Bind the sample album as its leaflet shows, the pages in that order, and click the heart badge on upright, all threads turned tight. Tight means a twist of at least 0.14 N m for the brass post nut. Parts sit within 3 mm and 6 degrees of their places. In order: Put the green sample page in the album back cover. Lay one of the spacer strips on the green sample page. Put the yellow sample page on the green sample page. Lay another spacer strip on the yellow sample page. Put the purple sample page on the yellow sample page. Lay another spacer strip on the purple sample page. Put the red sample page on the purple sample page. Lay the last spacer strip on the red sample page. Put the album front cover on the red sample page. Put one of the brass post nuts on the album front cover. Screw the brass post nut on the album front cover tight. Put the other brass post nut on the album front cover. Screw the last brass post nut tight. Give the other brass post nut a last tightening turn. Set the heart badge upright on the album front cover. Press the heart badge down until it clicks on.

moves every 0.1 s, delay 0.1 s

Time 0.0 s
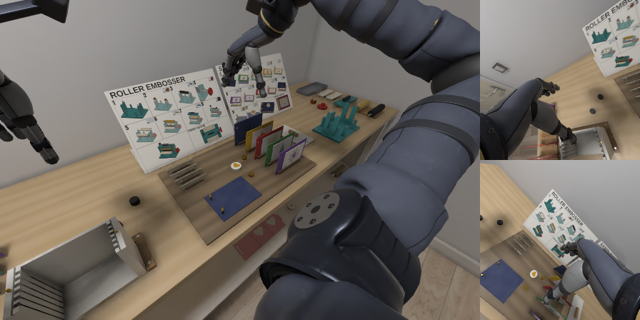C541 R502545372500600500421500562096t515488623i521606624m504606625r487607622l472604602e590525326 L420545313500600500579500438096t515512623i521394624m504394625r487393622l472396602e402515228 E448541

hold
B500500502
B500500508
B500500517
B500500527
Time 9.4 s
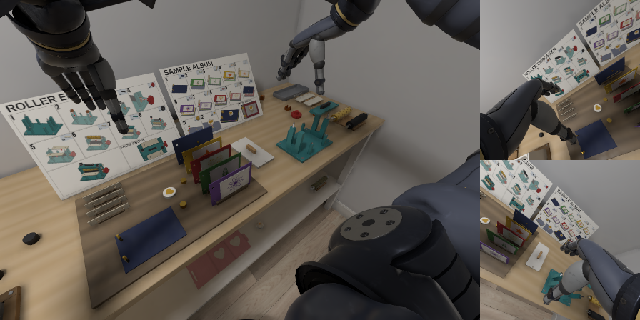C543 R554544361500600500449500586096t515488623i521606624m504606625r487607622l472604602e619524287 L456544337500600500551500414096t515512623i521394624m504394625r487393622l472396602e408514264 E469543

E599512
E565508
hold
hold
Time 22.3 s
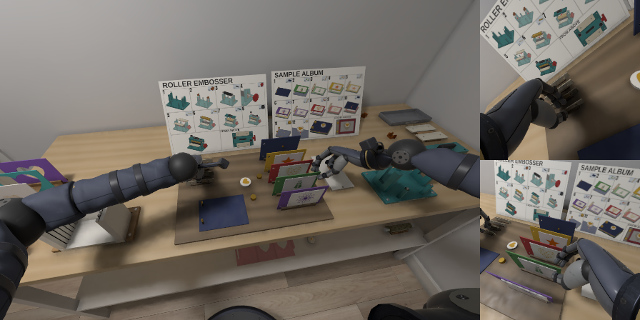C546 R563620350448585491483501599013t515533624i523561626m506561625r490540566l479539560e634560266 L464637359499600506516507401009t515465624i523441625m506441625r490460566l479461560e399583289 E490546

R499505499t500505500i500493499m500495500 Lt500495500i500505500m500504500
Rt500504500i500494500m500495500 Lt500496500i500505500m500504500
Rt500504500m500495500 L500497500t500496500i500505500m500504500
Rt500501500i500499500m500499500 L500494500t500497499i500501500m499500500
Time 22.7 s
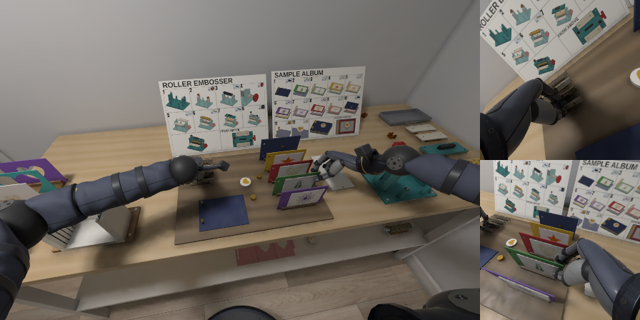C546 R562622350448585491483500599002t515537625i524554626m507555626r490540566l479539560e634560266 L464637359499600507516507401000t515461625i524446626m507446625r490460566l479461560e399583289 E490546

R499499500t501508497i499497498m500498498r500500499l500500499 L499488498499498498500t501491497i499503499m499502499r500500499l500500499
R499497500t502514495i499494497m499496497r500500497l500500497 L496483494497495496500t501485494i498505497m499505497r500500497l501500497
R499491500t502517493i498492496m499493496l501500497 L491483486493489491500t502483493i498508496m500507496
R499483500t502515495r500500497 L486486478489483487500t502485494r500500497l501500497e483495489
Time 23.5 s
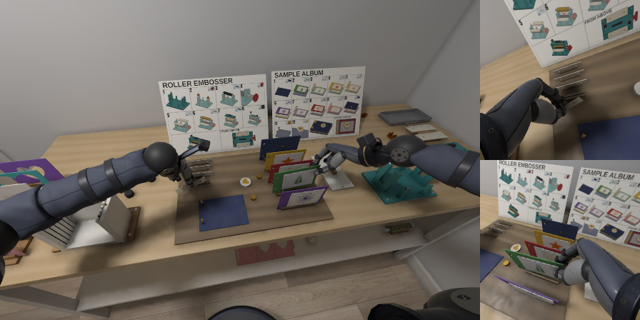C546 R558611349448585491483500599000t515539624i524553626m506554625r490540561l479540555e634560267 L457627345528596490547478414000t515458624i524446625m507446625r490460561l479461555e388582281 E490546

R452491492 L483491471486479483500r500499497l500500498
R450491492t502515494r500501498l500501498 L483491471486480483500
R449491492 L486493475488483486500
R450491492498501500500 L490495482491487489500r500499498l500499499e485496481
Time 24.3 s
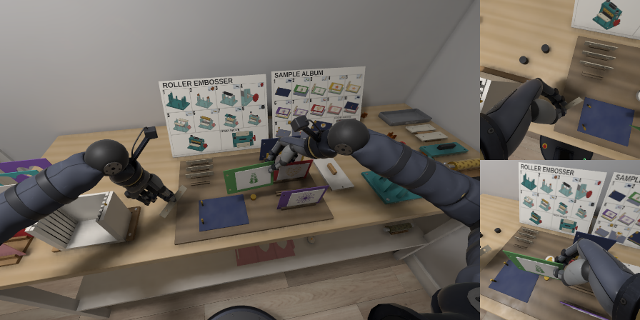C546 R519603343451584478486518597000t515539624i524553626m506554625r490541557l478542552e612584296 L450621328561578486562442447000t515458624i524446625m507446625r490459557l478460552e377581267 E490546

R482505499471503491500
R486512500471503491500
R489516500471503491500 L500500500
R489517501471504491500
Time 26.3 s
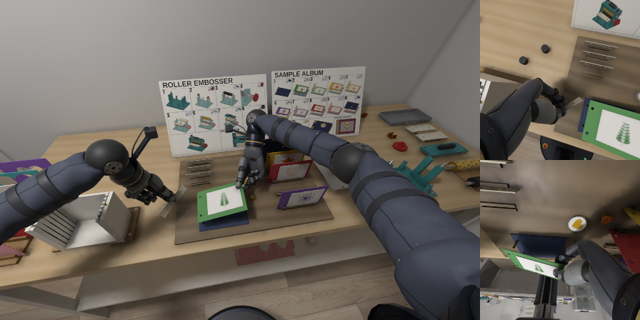C546 R500624339463514408527596504000t515539624i523553625m507554625r490543556l478542551e564580323 L450621329561578485561442446000t515458624i524446625m507446625r490457556l478459551e377581267 E490546

R501510499
R501510500500500499500
R501507500
R500505500
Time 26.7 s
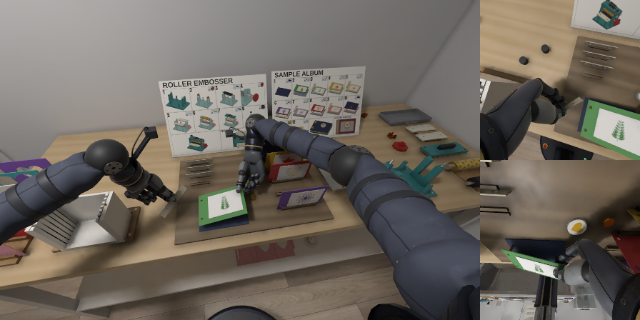C546 R500628339463514408529596503000t515539624i523553625m507554625r490543556l478542551e563582323 L450621329561578485561442446000t515458624i524446625m507446625r490457556l478459551e377581267 E490546

hold
hold
hold
R499502500501500498500
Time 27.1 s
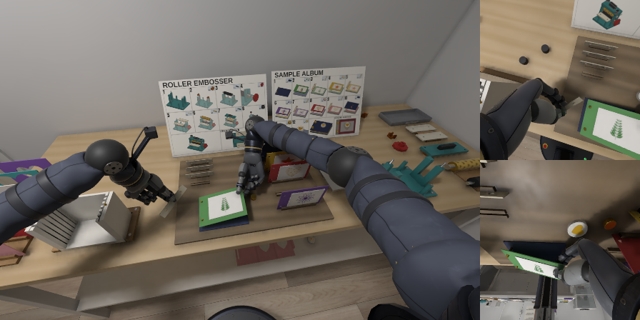C546 R500629339463514408529596503000t515539624i523553625m507554625r490543556l478542551e563582323 L450621329561578485561442446000t515458624i524446625m507446625r490457556l478459551e377581267 E490546

R499504500502499496500t501511496i499494497m499495497
R498504500502499496500t500504499i500498499m500498499
R499503500501499497500t500499500i500501500m500501500
R501502499501498499500t500498500i500502500m500502500
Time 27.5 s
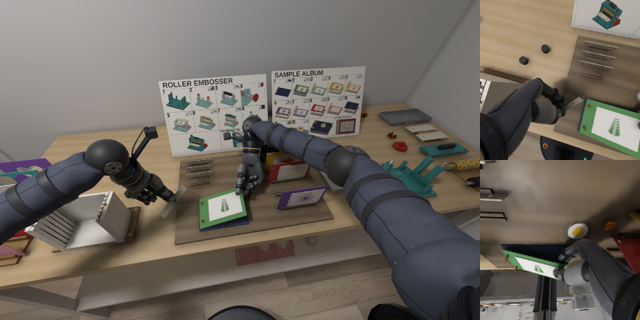C546 R499631339465518408534594505001t515538624i524554625m507555625r490543556l478542551e561581323 L450621329561578485561442446000t515458624i524446625m507446625r490457556l478459551e377581267 E490546

R504500499502496501500t500497500i500503500m500503500
R507498500504491503500t500496500i500504500m500504500
R510498500506486505500t500495500i500507500m500506500r500499502l500499501
R511498499507483506500m500504500r500498506l501498505
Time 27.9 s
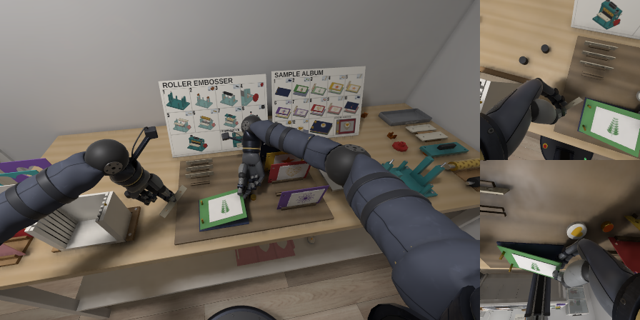C546 R502631339476522405529595515010t515534624i524559625m507560625r490543557l478541552e561580324 L450621329561578485561442446000t515458624i524446625m507446625r490457556l478459551e377581267 E490546

R512497499506483506500r500499504l500499504e506488503 L501500500500499499500
R511495499506484505500l500499503e508484503 L503502499498496497500
R510493500507487505500t500498500i500501500m500501500r500500502l500500502e511484503 L506504498496493494500
R506484503509493503500e514485502 L511507498494489492500
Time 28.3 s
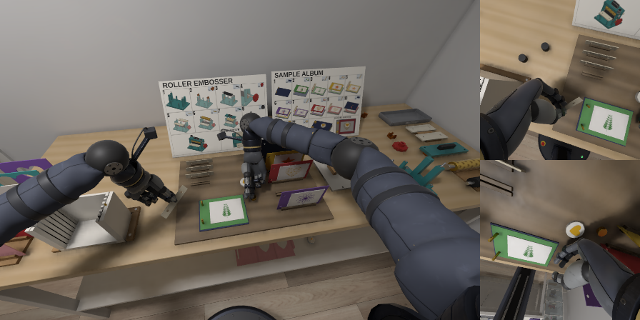C546 R508629339496530405517594529015t515532624i524562625m507562625r490541561l478540556e565575325 L451622328565575487561438452000t515458624i524446625m507446625r490457556l478459551e378582267 E490546

R501473506512499501500l500500502 L514508497492485490500
R499467508515504502500r500500502 L515509497492484488500
R500466509519507505500l500500502 L515509496492484488500
R503472509522507509500r500500502 L515509496492484488500
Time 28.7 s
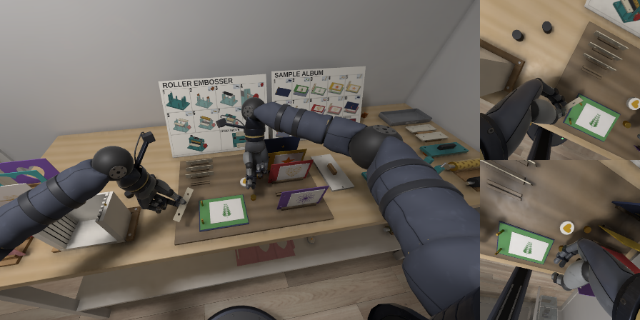C546 R508617342491550414514586549017t514530624i524563625m507563625r490541564l478540558e575567324 L458625327578562495559423474000t515458624i524446625m507446625r490457556l478459551e379587266 E490546

R507479508524507512500l501500501 L515509496492484488500
R509483507525506514500r500499501 L515509496491485488500
R509484507525506515500r500499501e544495480 L515509496491485489500
R507487506522505513500l500499500e538495480 L514508497493486490500
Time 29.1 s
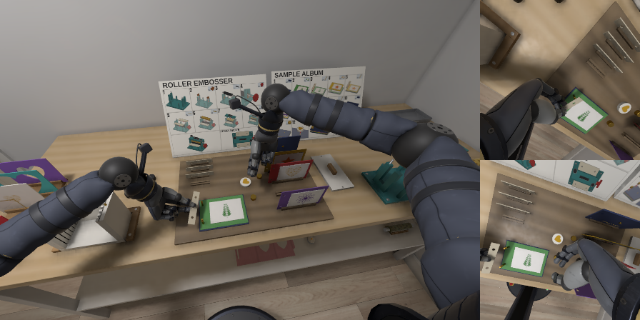C546 R510610347472574439505564576018t514530624i524563625m507563625r490540565l479540559e594563318 L465629326588548507548412497000t515458624i524446625m507446625r490457556l478459551e380593263 E490546

R505490505517504510500 L512507497494488491500
R502494503510503506500 L507504498496493494500t501486495m499509496l500499500
R501498501
hold
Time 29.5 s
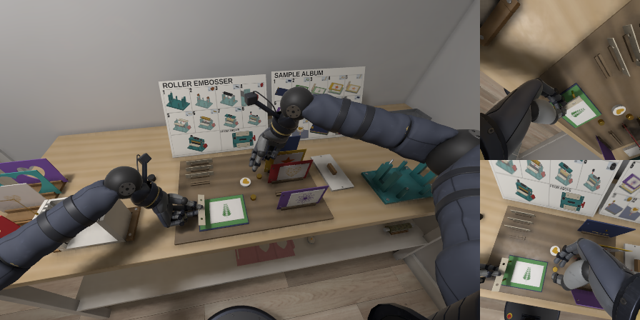C546 R511607349462580454503551586018t514530624i524563625m507563625r490540566l478539559e601563313 L468630326590540515540408507000t515459624i524447625m507447625r490457556l478458551e381596261 E490546

hold
hold
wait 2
R501501500
hold
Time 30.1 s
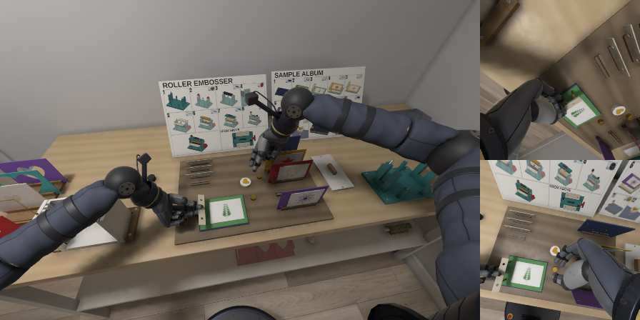C546 R511608349462580454503551586018t514530624i524563625m507563625r490540566l478539559e602563313 L468630326590540515540409507000t515459624i524447625m507447625r490457556l478458551e381596261 E490546

hold
hold
R510498506503499501500 L499503501
R522496514507498503500 L499506502501501499500
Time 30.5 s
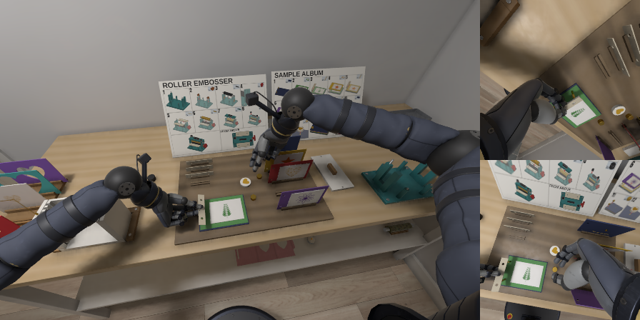C546 R513608350462581455503550587018t514530624i524563625m507563625r490540566l478539559e603563312 L468631326590540515540408507000t515459624i524447625m507447625r490457556l478458551e382596261 E490546

R535495521511497505500 L500507502501501498500
R543494525513496506500 L500506502501501498500
R547493528515496507500 L500506501
R547494528515496507500 L500507500
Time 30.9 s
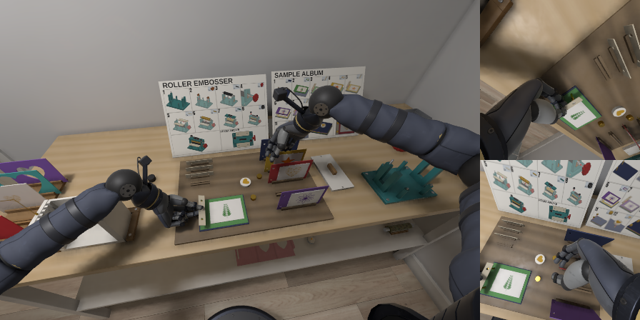C546 R530605361457584468494533594018t514530624i524563625m507563625r490540566l478539559e615563301 L468634327591538514538407505000t515459624i524447625m507447625r490457556l478458551e381597260 E490546

R547494528515496506500 L500506500
R546494528515496506500 L500504500
R543498526514497506500e514498481 L500503500
R539504522512497505500
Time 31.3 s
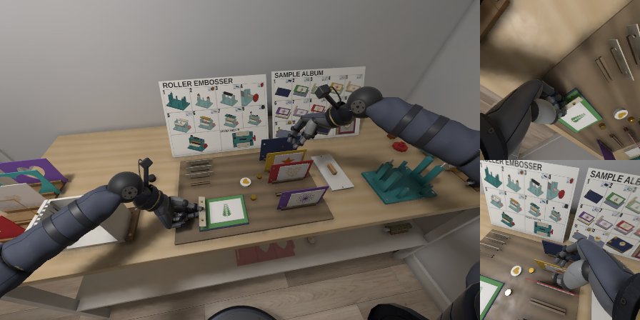C546 R549603373451586483487511598018t514530624i524563625m507563625r490540566l478539559e623563291 L468635327591538514538408505000t515459624i524447625m507447625r490457556l478458551e382598260 E490546

R531514514509498504500
R522522507506499502500
R514521503504499501500
R508514501
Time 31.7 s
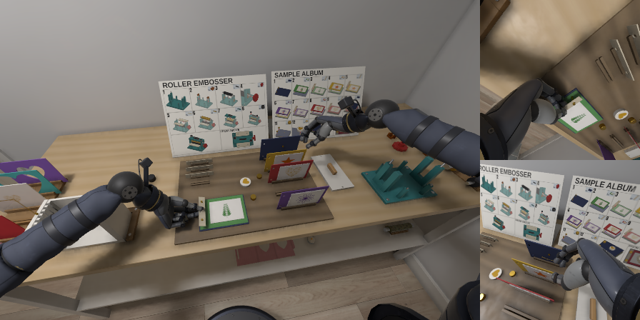C546 R559610377448585491484501599018t514530624i524563625m507563625r490540566l478539559e625565287 L467635327591538514538408505000t515459624i524447625m507448625r490457556l478458551e382598260 E490546

R503507500 Lt502484494i499506498m499506496
R501502500
hold
hold
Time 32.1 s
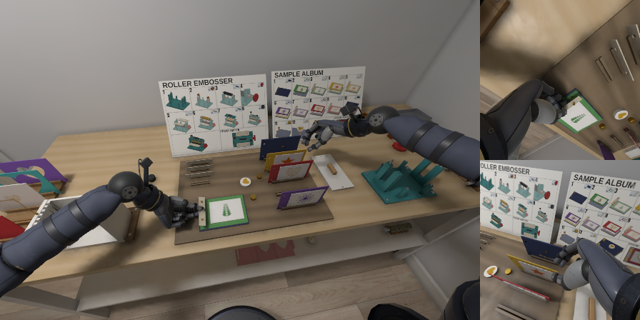C546 R561612377448585491484500599018t514530624i524563625m507563625r490540566l478539559e626566286 L468635327591538514538408505000t515459624i524446625m506448624r490457556l478458551e382597260 E490546

hold
hold
R499499500
hold
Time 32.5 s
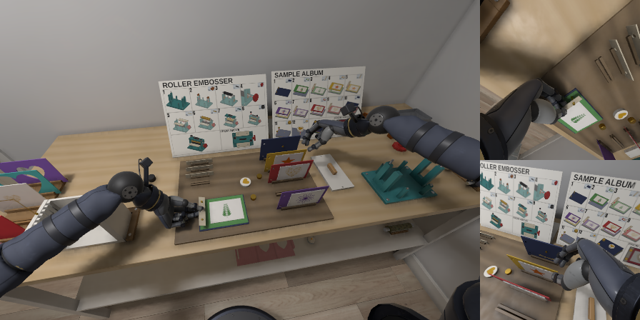C546 R560612377448585491484500599018t514530624i524563625m507563625r490540566l478539559e626566286 L468635327591538514538408505000t515459624i524446625m506448624r490457556l478458551e382597260 E490546

hold
R499500501
hold
hold
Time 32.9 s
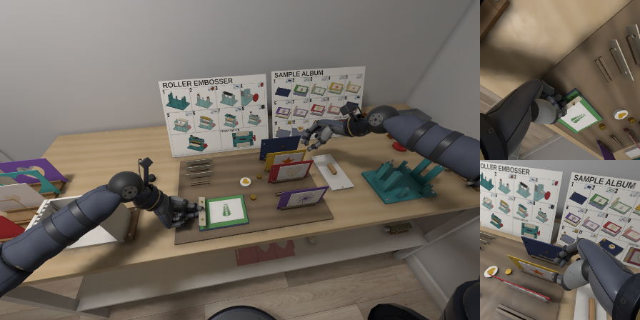C546 R560612377448585491484500599018t514530624i524563625m507563625r490540566l478539559e625566286 L468635327591538514538408505000t515459624i524446625m506448624r490457556l478458551e382597260 E490546

hold
L500500500500500500500
hold
hold
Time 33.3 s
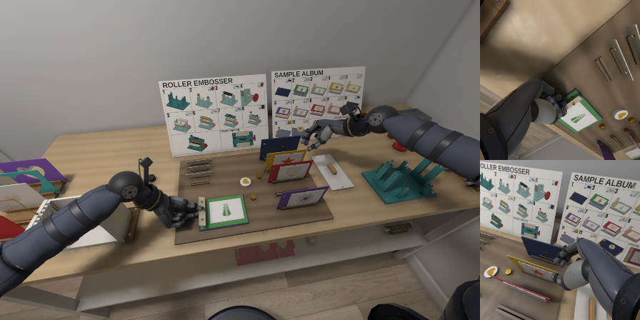C546 R560612377448585491484500599018t514530624i524563625m507563625r490540566l478539559e625566286 L468635327591539514538408505000t515459624i524446625m506447624r490457556l478458551e382597260 E490546

Lt501484494i498508497
R500501499 Lt500489496i498505498m500504498
R498506499 Lt500497499i500502499m500501499
R497512499 L500500499t500501500i500499500m500499500
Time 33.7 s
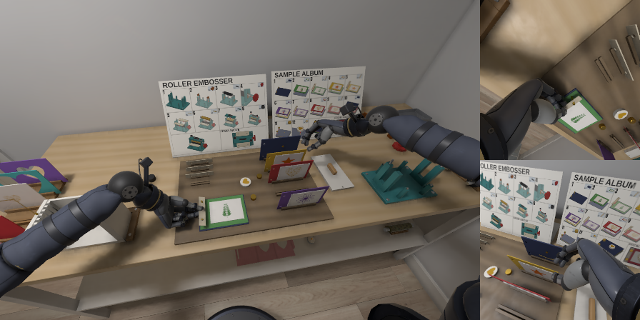C546 R560613377448585491484500599018t514530624i524563625m507563625r490540566l478539559e625566286 L468635327591538514538408505000t515459624i524446625m506447625r490457556l478458551e382597260 E490546

R495519499 Lt500502500i500498500m500498500
R494521499t501505500i500495500m500495500 L499500499t500503500i500496500m500496500
R495517498 L495499499t500505500i500495500m500495500
R497510499i500495500m500494500 L490496498t500506500i500495500m500491501r500501502l500500503
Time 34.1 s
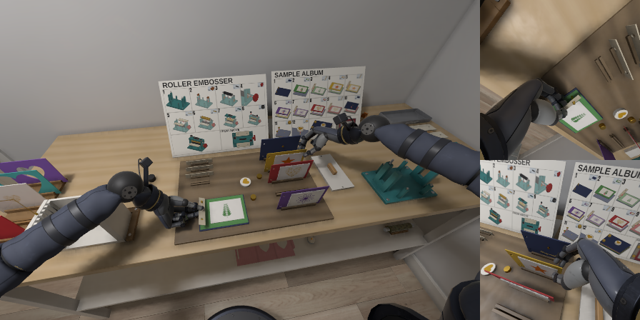C546 R558621377448585491484501599011t515534624i524559625m507559626r490540566l478539559e624568287 L467635327591538514538408505004t515463625i524442625m506446624r490457556l478458551e381597260 E490546

R498505499t500504500i500495500m499494500 L485490497t500504500i500497500m500490501r500502506l500501504
Rt500504500i500495500m499494500 L484483499m500492501r500501504l501503506
Rt500504500i499494500m500494500 L488479504503504503500m500499501r501503504l501502503
R500499500t500504500i499495500m500500499 L494480509506509507500m500503500r501502504l501500502
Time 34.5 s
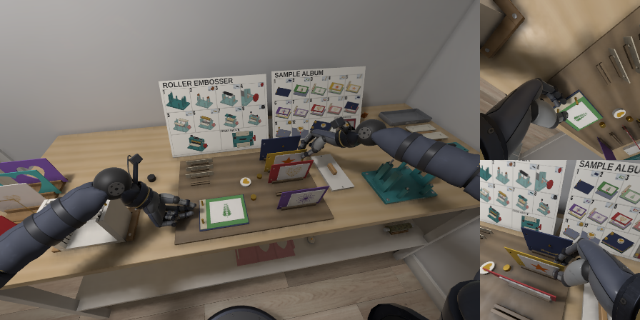C546 R558622377448585491484500599002t515537625i524554626m506554627r490540566l478539559e625569287 L461629327591540513540408503014t515467625i524439625m506436625r490459561l478460557e378593258 E490546

Rt500504499i499498499m500497498 L499487517509515512500l501500502
R499497500t501510496i499496497m499494496r500500498l500501498 L501494523511520516500m500502500r500500502l500500502
R499490500t502515494i498493497m499491496r500500497l501500497 L502496525512521518500r500499501
R498481500i498493497l501501497 L503496524513521518500r499499501l500501501
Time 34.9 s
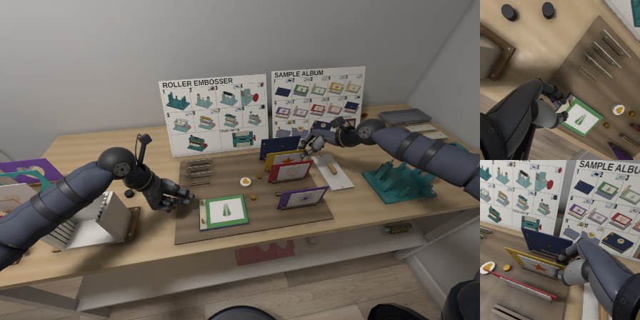C546 R557620377448585491484501599000t515539624i524553625m506554625r490540564l479539558e624568287 L461625335582558497555420477013t515467625i524439625m506439625r491461565l478460559e383589269 E490546

R493475498i498492497m500491496r500500497l501501497 L504496523514521518500r499499501
R484474496r500500497 L504497523513521518500
R471480495m499493497r500500497l500500498 L503497523513521518500r500500501
R463488494t501514495r500500497l500500498 L503497523513521518500
